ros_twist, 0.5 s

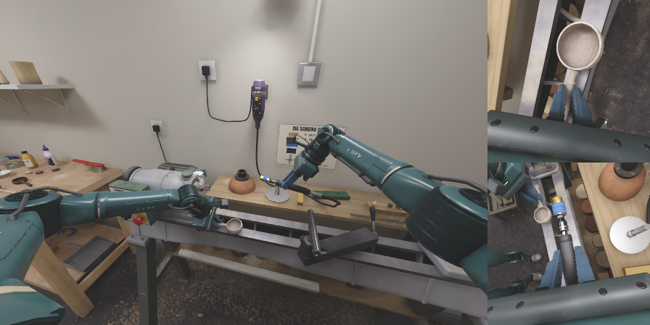R 626 40 194, -2 52 -85, 100 2 -1, 20. L 529 271 22, 43 -18 -88, -90 -11 -42, 11. Base. Head 18 26. Camera 117 29 511, 86 28 -43, 31 -95 0

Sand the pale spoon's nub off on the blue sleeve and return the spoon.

right_twist: {linear: {x: 0.000, y: 0.000, z: 0.000}, angular: {x: 0.00, y: 0.00, z: 0.00}}
right_gripper: {position: 0.000}
left_twist: {linear: {x: 0.000, y: 0.000, z: 0.000}, angular: {x: 0.00, y: 0.00, z: 0.00}}
left_gripper: {position: 0.023}
cmd_vel: {linear: {x: 0.000, y: 0.000}, angular: {z: 0.000}}
head: {pan: 0.00, tilt: 0.00}
